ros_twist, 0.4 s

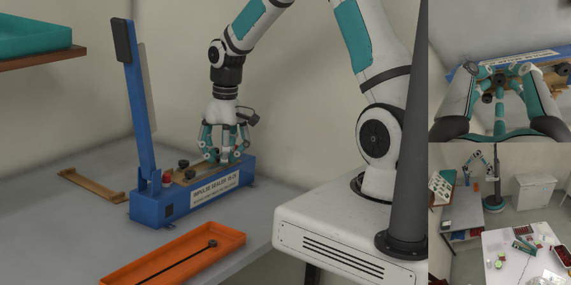R 561 -128 900, 0 0 -100, 87 49 0, 36, tips 0 -26 146, 24 -8 147, 15 21 146, -16 21 147, -25 -8 147. Base. Camera -454 1107 1498, 61 -72 -33, -75 -66 5

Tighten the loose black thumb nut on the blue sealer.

twist: {linear: {x: 0.000, y: 0.001, z: 0.001}, angular: {x: 0.00, y: 0.00, z: 1.94}}
gripper: {position: 0.034}
thumb: {thumb_x: 0.000, thumb_y: 0.005, thumb_z: 0.000}
index: {index_x: -0.006, index_y: 0.001, index_z: 0.000}
middle: {middle_x: -0.001, middle_y: -0.003, middle_z: -0.001}
ring: {ring_x: 0.004, ring_y: -0.005, ring_z: 0.000}
little: {little_x: 0.007, little_y: 0.004, little_z: 0.000}
cmd_vel: {linear: {x: 0.000, y: 0.000}, angular: {z: 0.000}}
